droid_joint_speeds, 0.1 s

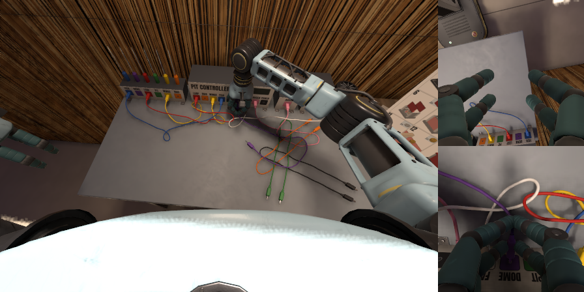R joints 67 18 -70 72 65 -94 -38, 536 -76 42, -1 0 -100, 4 100 0, 0, tips 19 -1 130, 19 7 131, -19 10 130, -19 -10 130. L joints 75 119 -61 135 106 -96 -88, 264 417 213, 0 0 -100, 30 95 0, 41, tips 18 28 131, 19 -28 131, -19 -28 131, -19 28 131. Torso joints 713. Base. Head 0 63. Camera 115 2 543, 45 0 -89, 0 -100 0

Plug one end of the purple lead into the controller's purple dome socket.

[0.04, -0.07, 0.00, -0.19, 0.00, 0.03, -0.11, 1.00, 0.000, 0.000, 0.000, 0.000, 0.000, 0.000, 0.000, 0.000, 0.000, 0.000, 0.000, 0.000, 0.00, -0.01, 0.00, -0.01, 0.00, 0.00, 0.00, 0.63, 0.000, 0.000, 0.000, 0.000, 0.000, 0.000, 0.000, 0.000, 0.000, 0.000, 0.000, 0.000, 0.000, 0.000, 0.000, 0.00, 0.00, 0.00]
